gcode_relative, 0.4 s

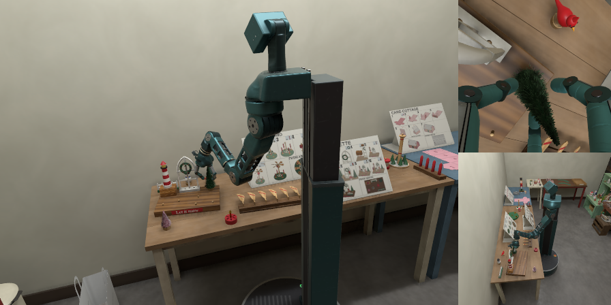R 389 -391 125, -5 -25 -97, -96 -25 12, 51, tips 0 -34 152, 29 17 152, -30 17 152. Base. Camera 121 972 783, 10 -93 -36, -99 -7 -10

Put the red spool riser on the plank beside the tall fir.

G91 G1 X15.4 Y2.0 Z71.3 A-7.8 B1.5 C6.1 S64.5
M100 (thumb) 0.0 -6.9 0.0
M100 (index) 5.6 4.4 0.1
M100 (middle) -4.4 3.1 0.0
